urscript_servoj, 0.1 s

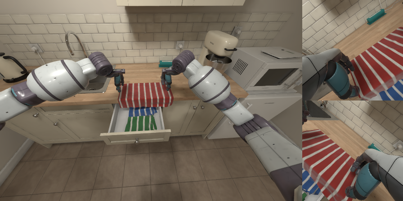R joints 71 36 -39 106 41 -87 32, 778 -165 1008, -1 0 -100, 98 18 -1, 52, tips 21 22 153, 30 94 155, 6 94 154. L joints 94 47 -72 106 48 -75 55, 786 161 1013, 1 0 -100, -100 7 -1, 52, tips 21 -22 153, 30 -94 155, 6 -94 155. Torso joints 482. Base. Head -5 45. Camera 196 -7 1447, 70 -6 -71, -9 -100 0
servoj([1.2371, 0.6348, -0.6782, 1.8438, 0.7084, -1.5202, 0.5549]) # right
rq_move(144) # right
set_thumb([0.021, 0.022, 0.153]) # right
set_index([0.030, 0.094, 0.155]) # right
set_middle([0.006, 0.094, 0.154]) # right
servoj([1.6391, 0.8128, -1.2546, 1.8457, 0.8465, -1.3041, 0.9555]) # left
rq_move(144) # left
set_thumb([0.021, -0.022, 0.153]) # left
set_index([0.030, -0.094, 0.155]) # left
set_middle([0.006, -0.094, 0.155]) # left
set_torso([0.482])
set_base([0.000, 0.000, 0.0000])
set_head([-0.0860, 0.7855])

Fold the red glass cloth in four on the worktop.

servoj([1.2337, 0.6306, -0.6811, 1.8328, 0.6985, -1.5132, 0.5580]) # right
set_thumb([0.022, 0.022, 0.153]) # right
servoj([1.6336, 0.8039, -1.2573, 1.8370, 0.8385, -1.3000, 0.9574]) # left
rq_move(145) # left
set_thumb([0.021, -0.023, 0.153]) # left
set_index([0.030, -0.094, 0.154]) # left
set_base([0.000, 0.000, 0.0004])
